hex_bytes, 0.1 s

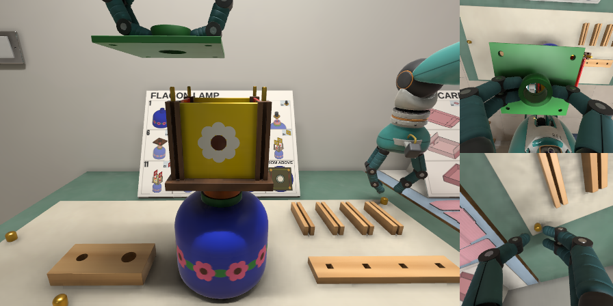R 367 222 464, 4 99 11, -93 0 36, 19, tips 0 -19 145, 12 18 147, -12 18 146. L -66 -43 286, 0 100 -1, 100 0 0, 38, tips 0 28 129, 12 -27 130, -12 -27 130. Base. Head 0 17. Camera 281, 0 30 96, 100 0 0

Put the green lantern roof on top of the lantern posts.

800800800800800800D808008008008008008008008008007968DD8557F180A81BD16800800800800800800800800800800800800800800
